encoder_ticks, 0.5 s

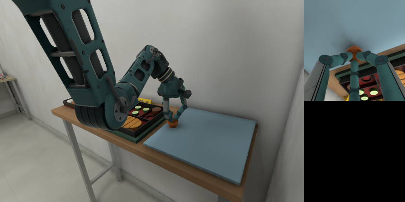R joints -16 6 106 -37 -94 -119, 436 32 50, 1 0 -100, -59 80 -1, 11, tips 0 -14 152, 12 7 152, -12 7 152. Torso joints 779. Base. Camera -25 -260 345, 71 60 -38, 61 -78 -9
1868,2116,3255,1625,977,690,11,0,-14,152,12,7,152,-12,7,152,779,0,0,2048

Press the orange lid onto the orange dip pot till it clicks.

1870,2119,3227,1627,995,702,16,0,-16,153,13,8,153,-15,9,153,777,0,0,2048
